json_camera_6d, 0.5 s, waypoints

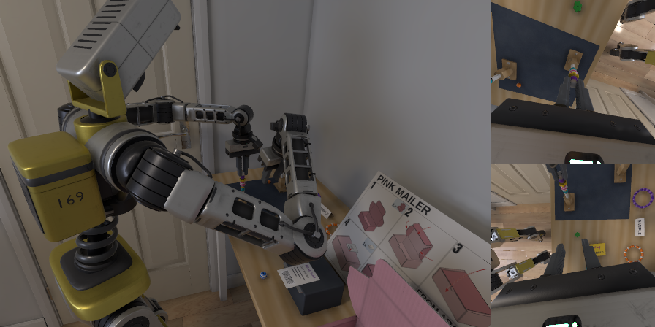R 76 42 890, -20 65 73, 88 -21 43, 33. L -11 30 1058, 0 90 44, -92 17 -35, 12. Base. Camera 648, 0 -90 -44
{"right": {"position": [0.076, 0.042, 0.890], "rotation": [-0.436, -0.728, 0.529, 0.876, -0.210, 0.433], "gripper": 0.033}, "left": {"position": [-0.011, 0.030, 1.058], "rotation": [0.391, 0.402, -0.828, -0.920, 0.166, -0.354], "gripper": 0.012}, "base": [0.000, 0.000, 0.000]}

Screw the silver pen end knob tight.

{"right": {"position": [0.076, 0.042, 0.890], "rotation": [-0.436, -0.728, 0.529, 0.876, -0.210, 0.434], "gripper": 0.033}, "left": {"position": [-0.011, 0.031, 1.058], "rotation": [-0.643, 0.333, -0.690, -0.766, -0.283, 0.578], "gripper": 0.008}, "base": [0.000, 0.000, 0.000]}
